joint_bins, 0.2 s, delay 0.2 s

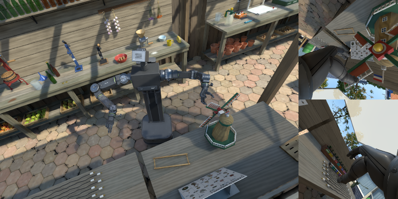R joints 43 80 -67 127 -24 -50 85, 536 -324 302, 72 -22 -66, 69 22 68, 67, tips 13 -1 105, 20 79 105, 5 79 105, -9 34 55, -18 33 50. L joints -45 53 76 123 -88 60 44, 391 520 448, 93 36 -2, -25 69 68, 67, tips 12 1 104, 20 -79 105, 5 -79 105, -8 -34 55, -18 -33 50. Torso joints 768. Base. Camera 1212 192 1408, -67 -12 -73, -3 99 -14

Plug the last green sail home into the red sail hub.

128 128 128 128 128 128 128 213 128 128 128 128 128 128 128 128 128 128 128 128 128 128 128 128 124 131 131 130 131 128 214 128 128 128 128 128 128 128 128 128 128 128 128 128 128 128 128 128 128 128
